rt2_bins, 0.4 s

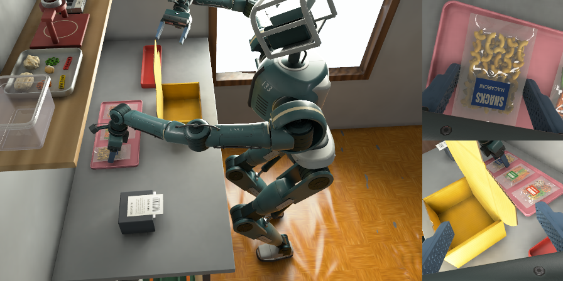R 448 -367 251, 38 80 -46, 91 -42 1, 97. L 688 40 21, 34 1 -94, 4 -100 1, 74. Base. Camera 373 991 1117, -5 -67 -74, -100 7 0

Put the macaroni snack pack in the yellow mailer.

0 128 128 128 128 128 128 31 128 128 143 128 128 128 91 128 128 128
